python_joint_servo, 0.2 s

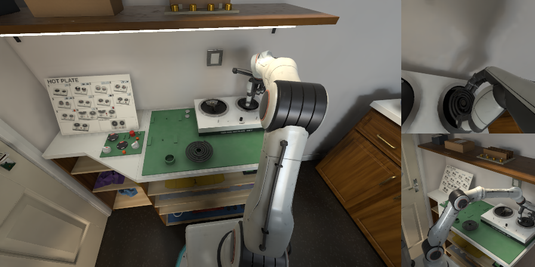R joints 18 27 78 -24 46 7, 761 -235 118, 0 0 -100, 86 -51 0, 80, tips 21 16 177, 34 117 178, 9 117 178, -14 57 94, -31 55 84. Torso joints 443. Base. Head -7 46. Camera 22 146 631, 69 -8 -72, -12 -99 0
arm.servo_j([0.312, 0.478, 1.357, -0.416, 0.795, 0.131])
arm.gripper.move(0.080)
arm.move_thumb(0.021, 0.016, 0.177)
arm.move_index(0.034, 0.117, 0.178)
arm.move_middle(0.009, 0.117, 0.178)
arm.move_ring(-0.014, 0.057, 0.094)
arm.move_little(-0.031, 0.055, 0.084)
torso.move(0.443)
base.move(0.000, 0.000, 0.000)
head.move(-0.120, 0.800)

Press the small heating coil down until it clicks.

arm.servo_j([0.312, 0.483, 1.367, -0.415, 0.779, 0.140])
arm.move_middle(0.009, 0.117, 0.177)
arm.move_ring(-0.014, 0.057, 0.093)
arm.move_little(-0.030, 0.055, 0.084)
